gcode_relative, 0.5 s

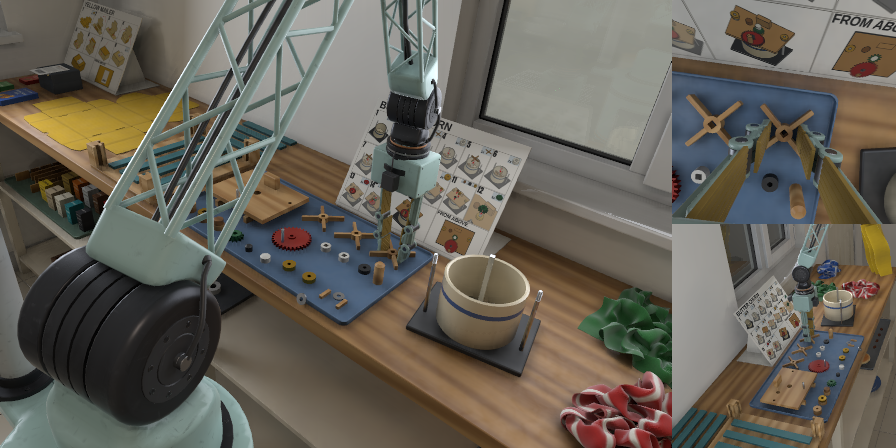R 735 130 31, 0 0 -100, -1 -100 0, 41. Base. Camera -148 -395 716, 67 53 -53, 65 -76 7

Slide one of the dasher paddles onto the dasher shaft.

G91 G1 X-1.6 Y-3.7 Z16.4 A0.0 B0.1 C-0.3 S32.2
